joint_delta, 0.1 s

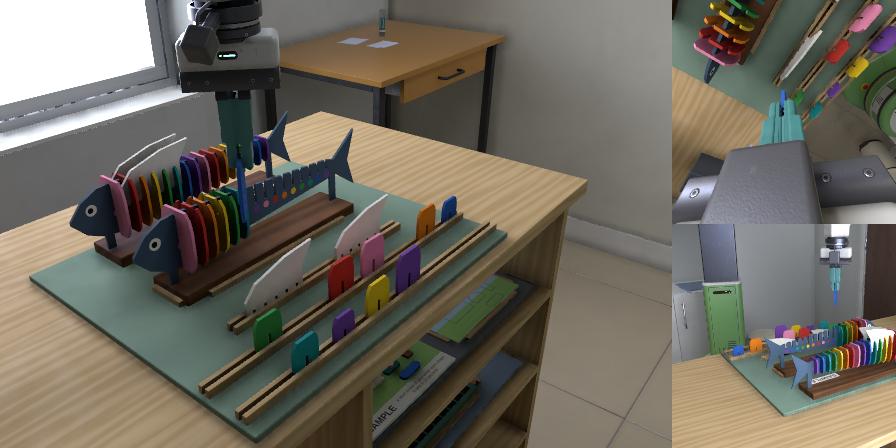R joints -100 78 99 85 -78 -81 37, 622 409 1012, -1 0 -100, -40 -92 1, 3. Torso joints 583. Camera 25 604 1259, 78 -40 -48, -47 -88 -2

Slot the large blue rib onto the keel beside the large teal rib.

R554495485467505495384497 T499
